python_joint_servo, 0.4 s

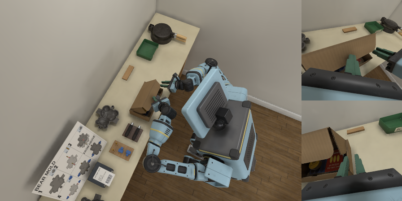R joints 97 55 -59 136 -149 87 69, 548 -225 113, 85 2 -53, 2 -100 -1, 19. L joints 127 21 -81 112 -128 66 61, 550 -68 168, 64 -51 -58, -62 -78 0, 0. Torso joints 323. Base. Camera 387 495 1399, 13 -40 -91, -92 -40 4
right.servo_j([1.685, 0.958, -1.028, 2.376, -2.598, 1.515, 1.199])
right.gripper.move(0.019)
left.servo_j([2.211, 0.362, -1.422, 1.954, -2.242, 1.160, 1.057])
left.gripper.move(0.000)
torso.move(0.323)
base.move(0.000, 0.000, 0.000)

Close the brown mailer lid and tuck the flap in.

right.servo_j([1.837, 0.970, -0.919, 2.091, -2.113, 1.410, 0.830])
right.gripper.move(0.008)
left.servo_j([2.209, 0.360, -1.424, 1.949, -2.242, 1.157, 1.055])
